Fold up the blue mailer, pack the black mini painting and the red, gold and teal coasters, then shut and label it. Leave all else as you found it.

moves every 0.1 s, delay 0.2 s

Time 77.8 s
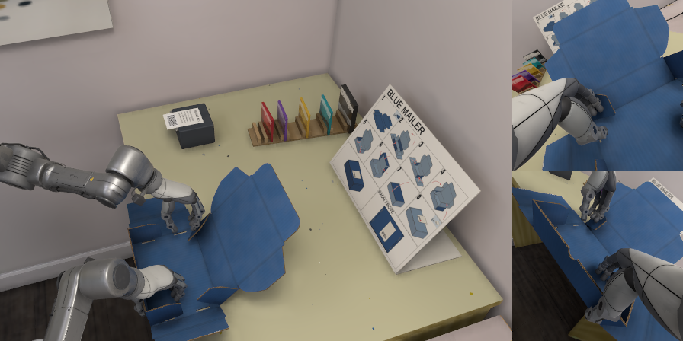C545 R442763407495600497574506567070t512508634i525598635m506590635r489588631e401725308 L453752457501598478406493467030t515473634i525426635m506426635r489426632e346728485

L484501526496494493500e468506508
L487505521497491492500
L492506517498491494500
L496504509499494496500
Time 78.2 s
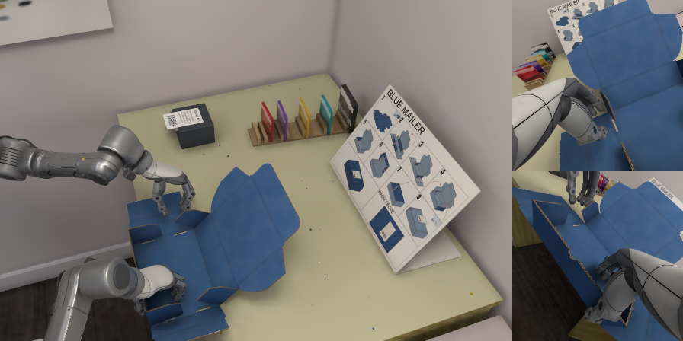C545 R442763407495600497574506567070t512508634i525598635m506590635r489588631e401725308 L446751468509595470408496462030t515473634i525426635m506426635r489426632e334730489

L499502503
hold
hold
hold
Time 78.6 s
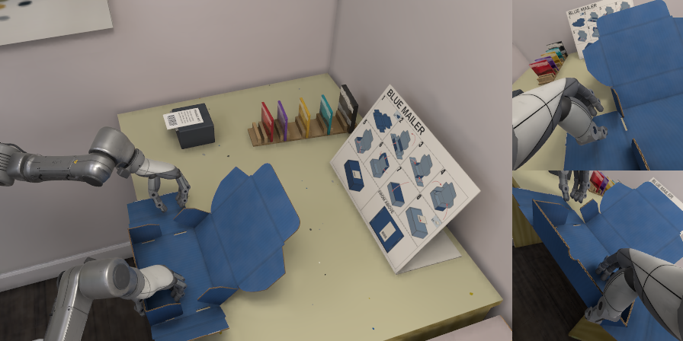C545 R442763407495600497574506567070t512508634i525598635m506590635r489588631e401725308 L445753472516594469411500455030t515473634i525426635m506426635r489426632e330731488

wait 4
Lt500502500i500496500m500499500
Lt497517502i501478499m501488500r500495500
Lt493542497i501459494m501463496r500480500
Lt492557486i500445483m500444485r500452490
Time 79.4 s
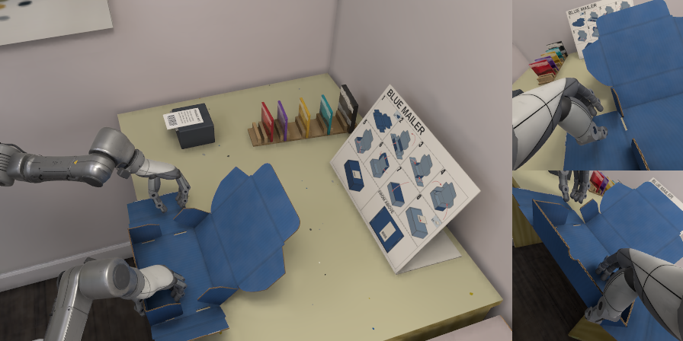C545 R442763407495600497574506567070t512508634i525598635m506590635r489588631e401725308 L445753472516594469410500455032t515474634i525424635m506426635r489426632e331731488

Lt494549480i499455479m500446478r500445483
Lt497529483i499473484r500454479
Li499487490
Lt500504496m500494496r500488491
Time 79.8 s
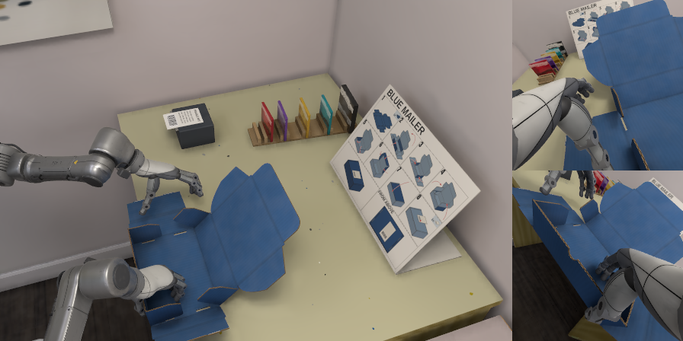C545 R442763407495600497574506567070t512508634i525598635m506590635r489588631e401725308 L445753472516594469410500455104t506535619i525364616m507363616r489368617e331731488

hold
Li500499499r500498498
L500499498499499500500t500499500i500501500m500501500r500502501
L501498495498498500500t499496503i500502502m500502501
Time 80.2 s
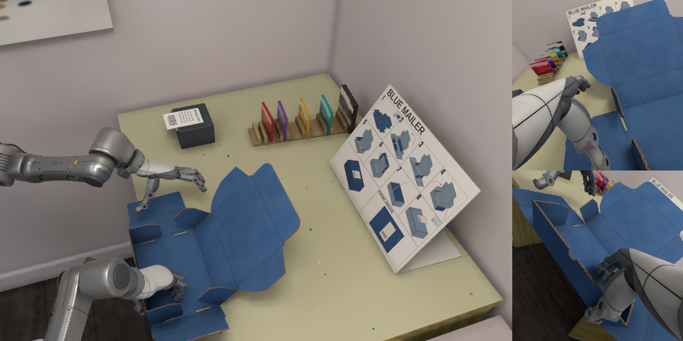C545 R442763407495600497574506567070t512508634i525598635m506590635r489588631e401725308 L445753472516594469410500455104t506539615i524358612m507357613r489357609e331731488

L502496491495496500500t500499500i501500500m500501500
L504494487492493499500t500501499i500501501m500501501
L504493484490492498500
L505492482489491498500
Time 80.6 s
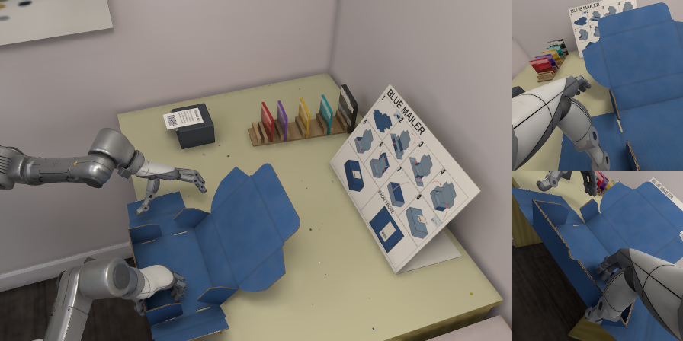C545 R442763407495600497574506567070t512508634i525598635m506590635r489588631e401725308 L446751468518591464413497450104t506537616i525359613m507359613r489359610e331733484

L505491482488491499500
L505492482488490499500
L505493481489491499500
L506494479490493499500e505504484
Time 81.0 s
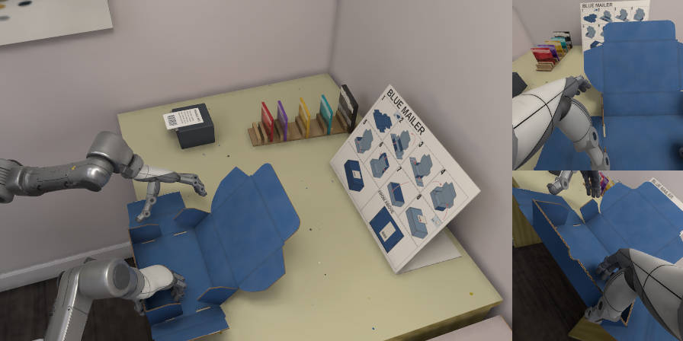C545 R442763407495600497574506567070t512508634i525598635m506590635r489588631e401725308 L448747460525584452421489440104t506538615i525360613m507359614r489359610e333736475

L505496478493495500500e504500496
L502500479496497500500e503499500
L498504483498499501500
L493507487
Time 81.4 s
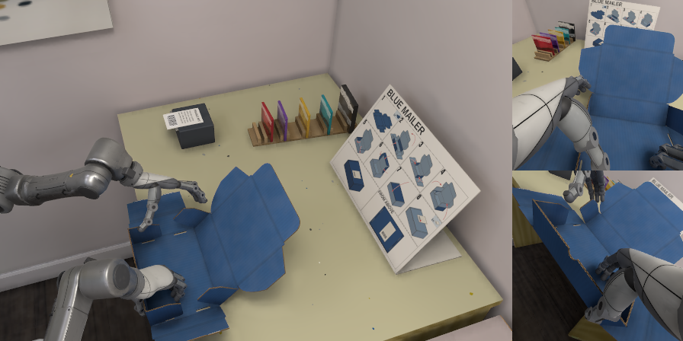C545 R442763407495600497574506567070t512508634i525598635m506590635r489588631e401725308 L450746451530578445426483435104t506538615i525360613m507359614r489359610e334737471

L490506491
L488504494499500501500m499501501
L489501494499500502500
L490500494
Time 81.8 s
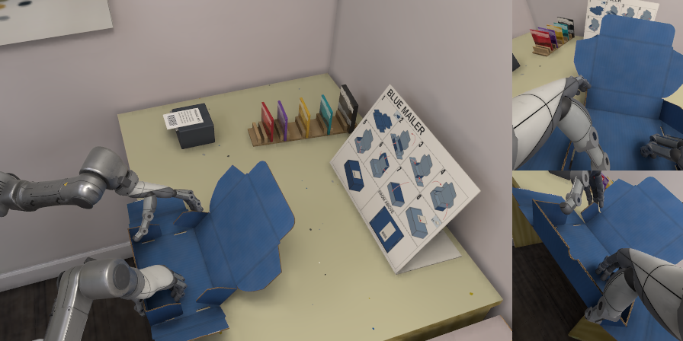C545 R442763407495600497574506567070t512508634i525598635m506590635r489588631e401725308 L447748447530578445426482435104t506538615i525360613m507359613r489359610e332738469

L490500494500500502500i500500501
L490501495499500502500
L491501495499500502500
L492501495499500502500
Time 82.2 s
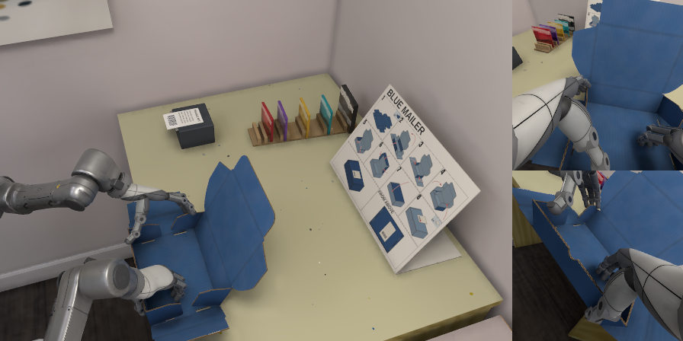C545 R442763407495600497574506567070t512508634i525598635m506590635r489588631e401725308 L442748445528578444427480435104t506538615i526359613m506359614r489359610e329739467

L492502495499500502500i498501501
L492503495499501502500i498502501m501501501
L492504494e495500503
L492505495e494500507
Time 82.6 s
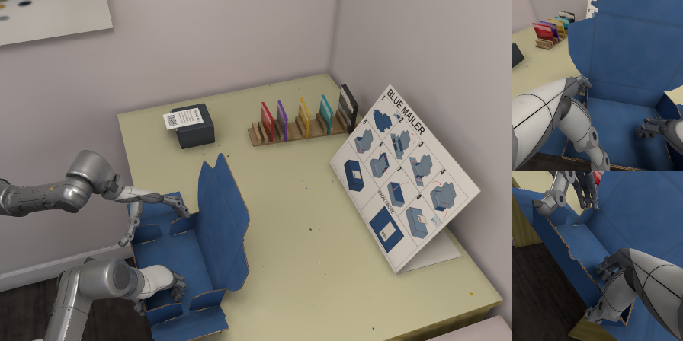C545 R442763407495600497574506567070t512508634i525598635m506590635r489588631e401725308 L439748443526578444427478435104t506538615i526359614m506359614r489359610e326740466

L493507495499500500500i497501501e492500506
L495508495500500499500
L499509495501500497500
L502510495501500495500e492500502
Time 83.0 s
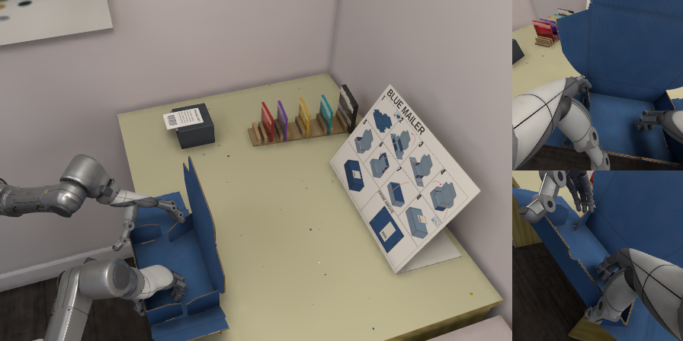C545 R442763407495600497574506567070t512508634i525598635m506590635r489588631e401725308 L436751441527578444427479435104t506538615i526360614m506359614r489359610e323740467

L504512496501500495500e493500504
L503514497500500496500i495501501
L503514498500500498500t500496503i497505505m501504504r500503503
L502515499499500499500t501494504i496506506m500505505r500504504
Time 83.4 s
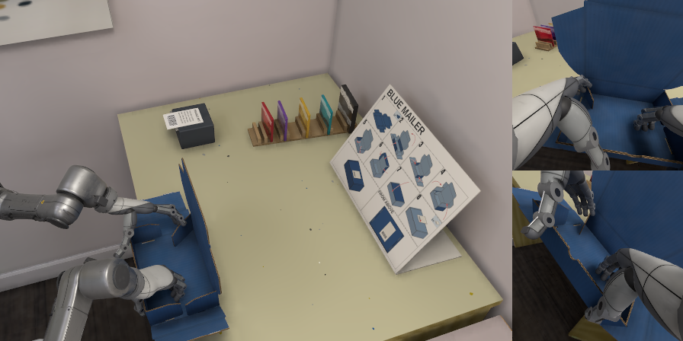C545 R442763407495600497574506567070t512508634i525598635m506591635r489588631e401725308 L437754439534578447425488435104t506538615i529358613m506360615r489359610e319740467

L501514501i495508507m500505505r500504504
L501511502498500502500t500498502i493506504m500501500r500503504
Rt499496500i500500501m500508501r500511500 L501509503t499496503i492508505m501500499r500505505
Rt500498500i500496501m500505501r500508500 L502508503497500503500t499496502
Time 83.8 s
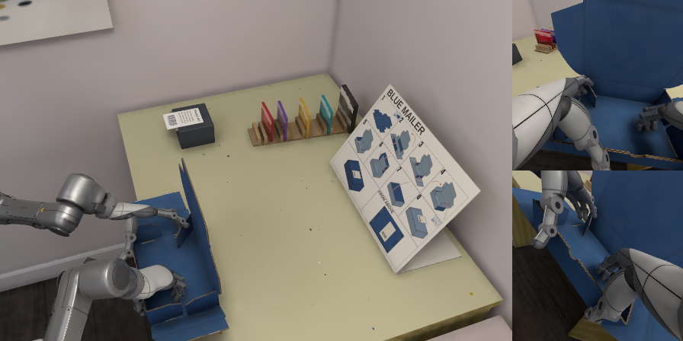C545 R442763407495600497574506567070t512508634i525599635m506591635r489588631e401725308 L438756439537577448425492435104t506534618i533358614m506364619r489363614e317741466

Rt499495500i500499501m500509501r500510500 Lt499495503i492507505m501501500r500504503
Ri500498500m501510501 L501508503t499496502
Rm501511501 Lt499496503i492507505m501500501
Rt500499500m501511501 Lt499496502i492507505m501501501r500502501
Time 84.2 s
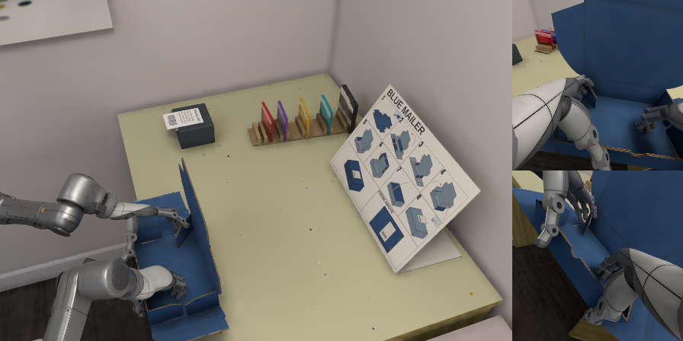C545 R442763406495600497574506567076t511504634i525600635m506593635r489598632e401725308 L438756440537577448425492435104t506532620i533360615m506365618r489368619e317741466

Rm500512501 Lt499496502
Ri499496501m500512501 L501508502t499496502i492507505m501501501
R500510499m500513501 L501507503t499496502
R500506500i499495501m501514501 Lt499496502
R499501500i499495501m501513501 Lt499496503
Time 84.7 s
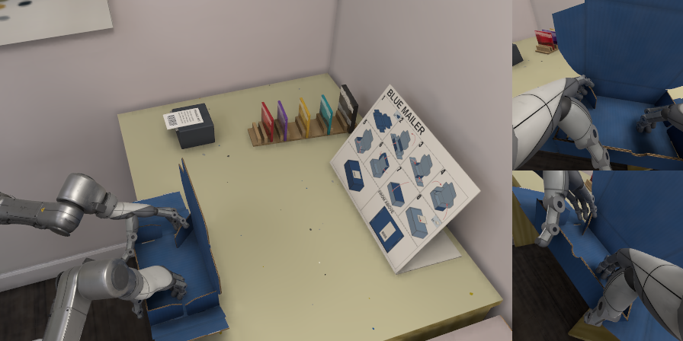C545 R442763406495600496574506567079t511503634i525601635m506595634r489599632e401725308 L438756440537577448425493434104t506532620i533361616m506366619r489370620e317741466

R497492500i499494501 Lt499496502
R495480500 Lt499496502
R493467500i500501500m500499501 Lt500497501i492505504
R491459498500500500500i501503499m499492500 Lt500497501m501499500
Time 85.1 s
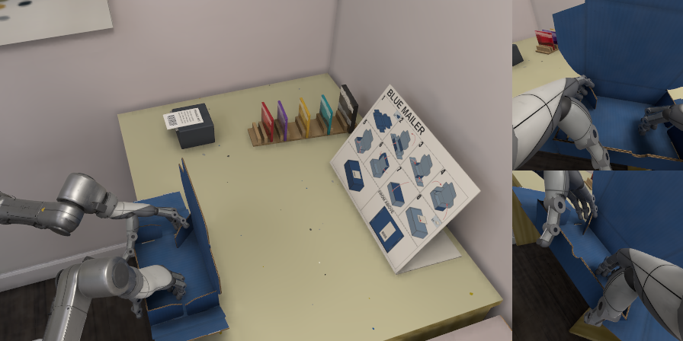C545 R441762406494600494574508567082t511503634i524596636m507606635r489599632e402725308 L439756440538577449425493434104t506532620i533362616m506366619r489370620e317741466

R493460493502501498500t500502500i501500499m499498500r500497500e509491495 Lt500497501
R497467488504501495500t501506500i500497500m500497500r500496500 Lt500498501
R501479482507501492500t501509500i500495500m500496500r500496500 Lt499496503i492506504m501500500
R503491476510501488500t501504500i500495500m500491500r500496500 Lt499495503
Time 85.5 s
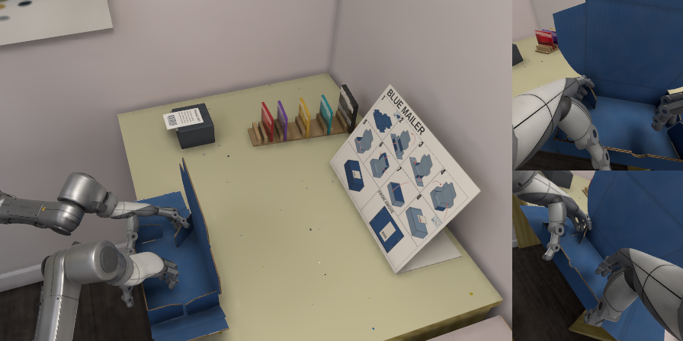C545 R438745404495600496575506566080t511504634i525597635m506604636r489598632e405721306 L439756440537577448425492434104t506533619i533362617m506366619r489370620e317741466

R503498471512501486500t501503500i500496500m500489500r500495500 Lt499495503
R503501470513501485500t499500500i500499500m500501500 Lt499496502
R503502470513501484500t500506500i500497500m500501500r500497500 Lt500497501i492505503m501499500
R503503470513501484500t500499500i500499500m500498500r500499500 Lt500498501
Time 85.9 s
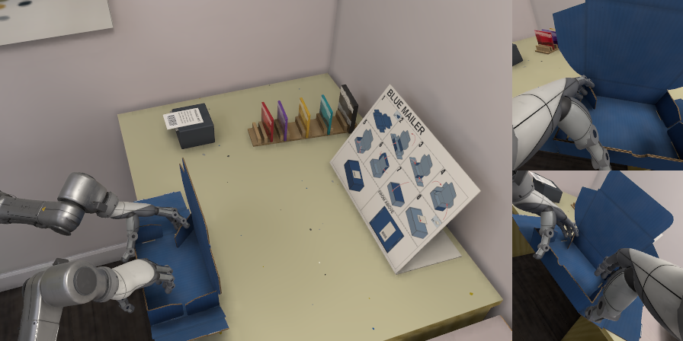C545 R440741394513599511575484564066t512510634i525591635m506595636r489592632e391722289 L439756440537577448425492434104t506532620i533362617m506366619r489370620e317741466

R503503471513501484500t500501500r500499500 Lt500498501
R504504471514501484500 Lt500497502
R503504472513501485500m500500499 Lt499497502
R502504474512501486500t500505500i500497500m500499499 Lt499496502i492506504
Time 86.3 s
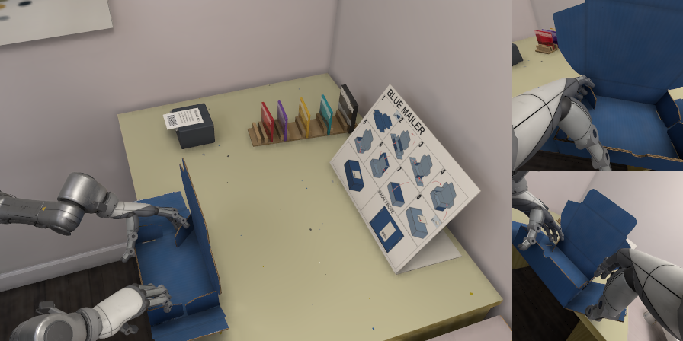C545 R442741383534590528569456558064t512511634i525590635m506593636r489591632e367723275 L439756440537577448425492434104t506533619i533362616m506366619r489370620e317741466

R502503480509501489500t500501500i500499500m500498500 Lt499496502m501500501
R501503487505501492500t500501500i500499500m500499500 Lt499497502
R501502494503501496500t500498500i500502500m500497500 Lt499497502
hold
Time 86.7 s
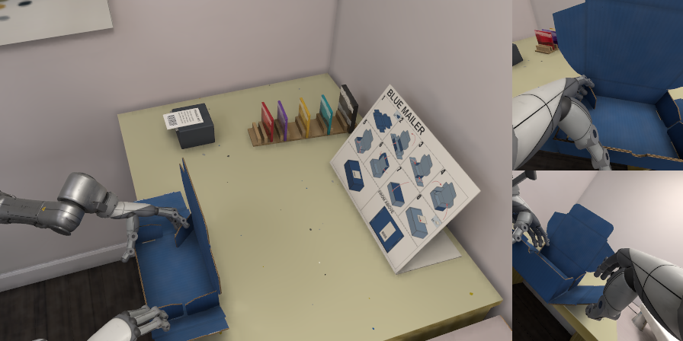C545 R444742373549577540560436549060t513514634i525588636m506592635r489590632e347726276 L439756440537577448425492434104t506532620i533362616m506366619r489370620e317741467

Ri500501500 Lt500498501i492505504
Lt500498501m501499500
hold
R500501499501500499500 Lt500499500i492505503
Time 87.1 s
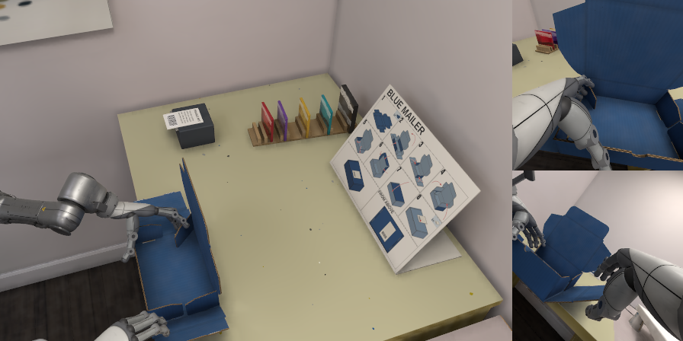C545 R444742372551575542559434547061t512512634i525590636m506590635r489590632e344726278 L439756440537577448425492434104t506532620i533362616m505366620r489370620e317741466

R502504495502500497500 Li492504503
R506506493503500495500
R512507492504500494500
R518506497504501495500
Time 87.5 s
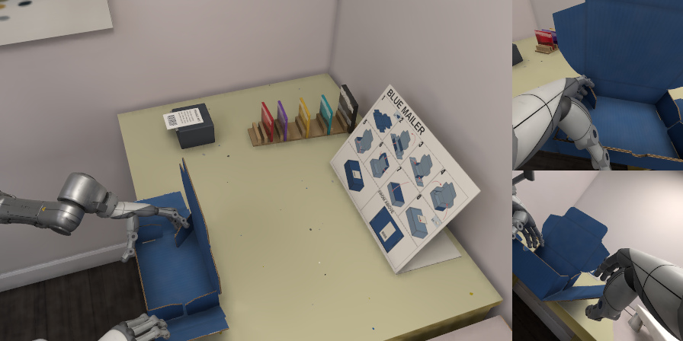C545 R445743371553573543557432546061t512512634i525590636m506590635r489590632e342727279 L439756440537577448425492434104t506533619i533362616m505366620r489370620e317741466

R523503504 Lt499495503i492507504m501500500
R522497511 Lt499495503
R517490515 Lt499495503i492507505m501501501r500500501
R507484521 Lt499495503
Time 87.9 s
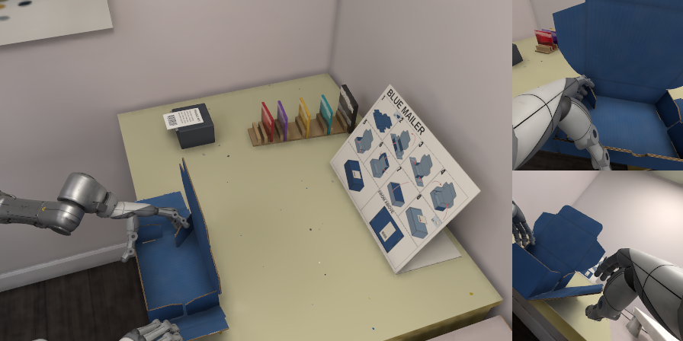C545 R454744371557568546553427542061t512512634i525590636m506590635r489590632e344732286 L439756440537577448425492434104t506532620i533362616m505366619r489370620e317741467

R498479526 Lt499495503
R493479530501500501500e518502504 Lt499496502
R492482534501500502500e519503508 Lt500497501i492505504m501500500
R493487536502500504500e518506515 Lt500499500
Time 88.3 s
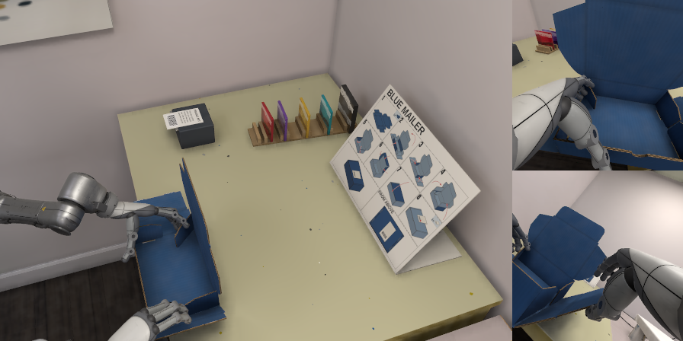C545 R455737381557568546554427542062t512512634i525590636m506590635r489590632e352733288 L439756440537577448425492434104t506531621i533362617m505366620r489370621e317741466

R493491538504499506500 Li492505503m501499500
R494495535506499508500 Lt500499501i492505503
R496498530507499509500 Lt500499501
R497499523507500508500
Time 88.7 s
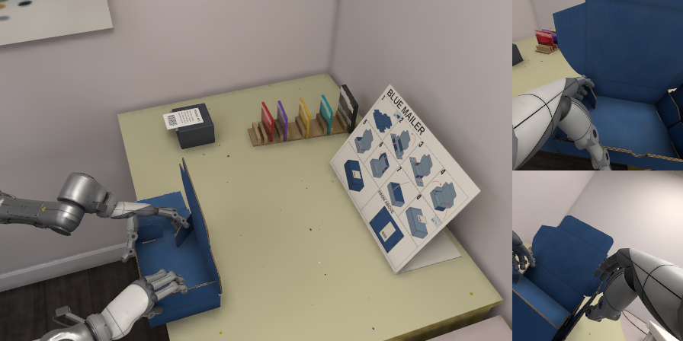C545 R452733395551570550559429538063t512511634i525590636m506590635r489590632e359735295 L439756440537577448425492434104t506533619i533362616m505366620r489370621e317741466

R498500515505500505500t501504500
R498501508503500503500
Rt501505499 Lt500498501
hold
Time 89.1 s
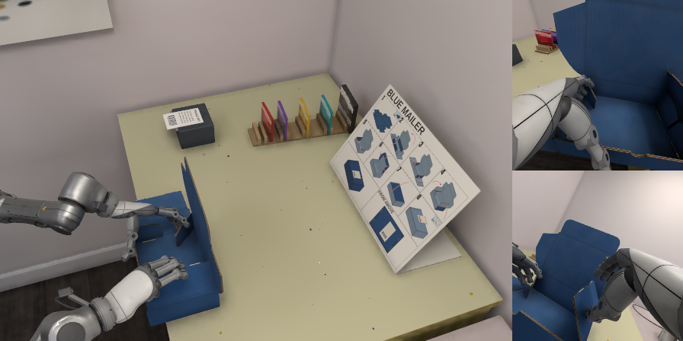C545 R451733402545571554565432534063t512511634i525590636m506590635r489590632e361737300 L439756441537577448425492435104t506533619i533361616m505366620r489370621e317741467

R500500502
Rt500502500
R500501501500501501500
R499502500500503503500t500501501
R499504499499506506500
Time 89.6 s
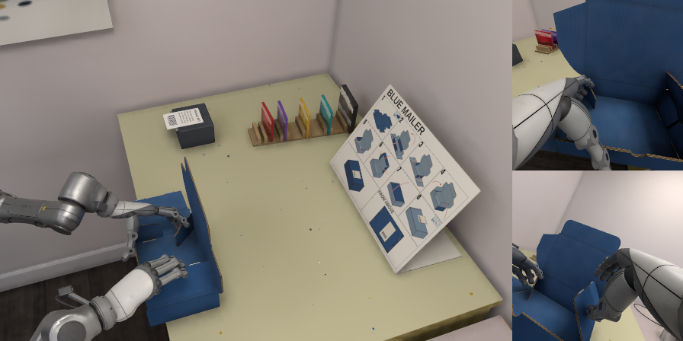C545 R451733402545571555566433534060t513513633i525590636m506590635r489590632e361737300 L439756441537577448425492435104t506533619i533361616m505366620r489370621e317741467

R499507499498508510500
R499509498498510514500t499497500
R499510497497512516500t499494500
R500510497496511516500t499494501i500498500m500498500r500498500e508503515
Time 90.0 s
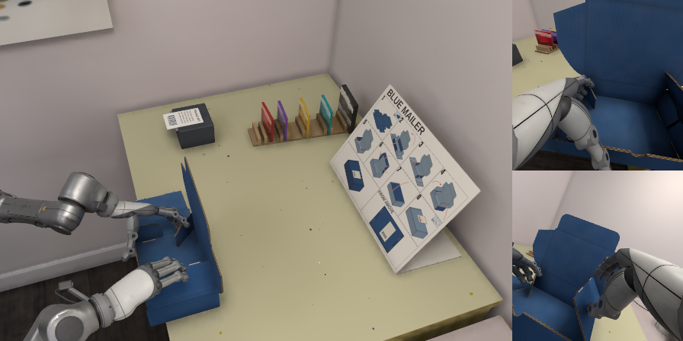C545 R451735401541577550575441529055t513519634i525590636m506590635r489590632e361738304 L439756441537577448425492435104t506533619i533361616m505366620r489370621e317741467

R500509497496507516500t499492501
R502509497496502516500t499491501
R503508497496496516500t498490500
R504506497496490513500t500498500i500497500m500497500r500497500
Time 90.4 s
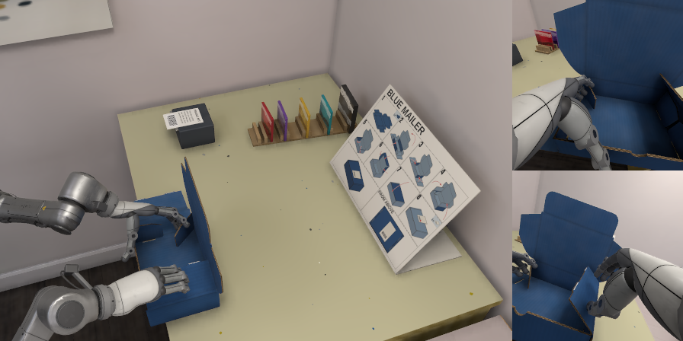C545 R450738400528586542590461521053t513519634i525588636m506588635r489589632e367738308 L439756441537577448425492435104t506533619i533361616m505366620r489370621e317740467

R504505497496486510500t500502500i500498500m500499500r500496500
R505504497497484506500t501514498i500493499m500497499
R505502497498482502500t502526495i499486498m500493499
R506501497499481500500t502525494i499485498m500492499
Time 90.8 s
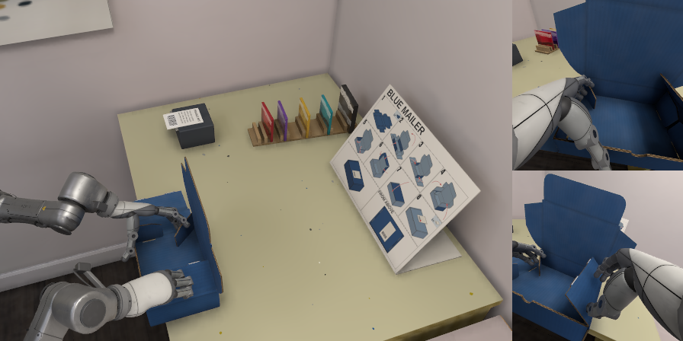C545 R451741399508591540591477534052t513518634i525586636m506586635r489586632e378733302 L439756441537577448425492435104t506533619i533361616m505366620r489370621e317740467

R505501498500480499500t498489502i500502501m500500501
R505501499500480499500t496479504i501510502m500503501
R505502499500480498500i502513502
R505502500500480497500t499496500i502506501m500497500r500496500
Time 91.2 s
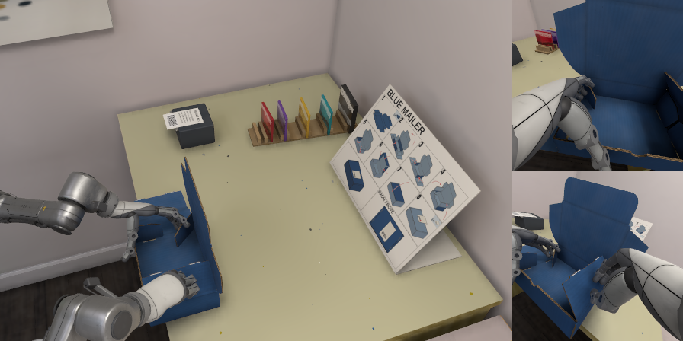C545 R453742397495592538577479561029t516532632i524575634m506581635r489585632e394720288 L439756441537577448425492435104t506533619i533361616m505365620r489370621e317740467

R505502501500480496500
R505502502500481496500m500497500
R504502502501481495500t500501500
R504503503501481493500i500501500
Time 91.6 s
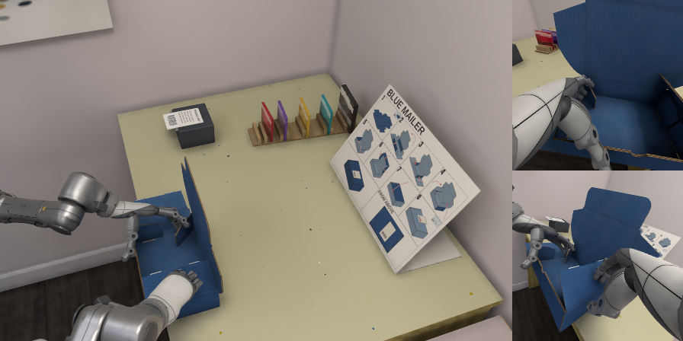C545 R455743397489593536555476580043t514521634i525582636m506580635r489581632e406706282 L439756441537577448425492435104t506533619i533361616m505365620r489370621e317740467

R504503503501481493500
R503503503500481493500r500498500
R503503503500481493500t500506499i499496499m500498499
R503504504501481493500t501516497i499490499m500495499
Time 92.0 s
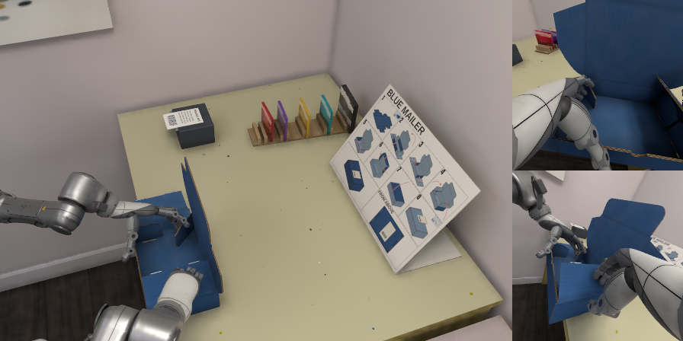C545 R457744397489593534529470591043t514522634i525582635m506580635r489581632e416694281 L439756441537577448425492435104t506533619i533361616m505365620r489370621e317740467

R503504505501481494500t502525494i499484497m500493498
R502504505501481494500t502522494i499486498m500493499
R502504506502481494500t498488502i501505501m500503501
R502505506502482494500t496481505i501510503m500504502r500499500
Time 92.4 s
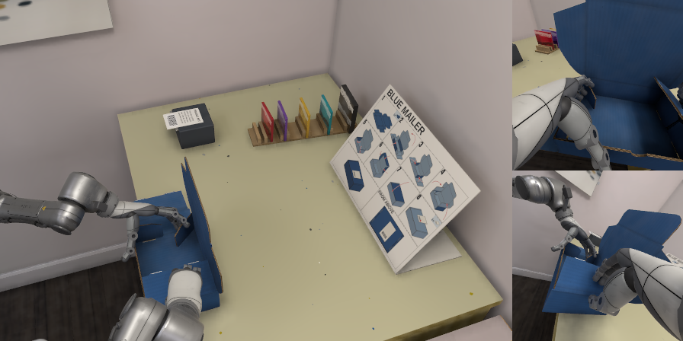C545 R459745398489594533504467594023t516535632i524574634m506576634r489579632e421691284 L439756441537577448425492435104t506533619i533361616m505365620r489370621e317740467

R501507506501484494500i502514504m500506503
R500509506499488495500t499495502m500503502r500497500
R499512506497493497500
R499512505495497498500t500501500i500502500
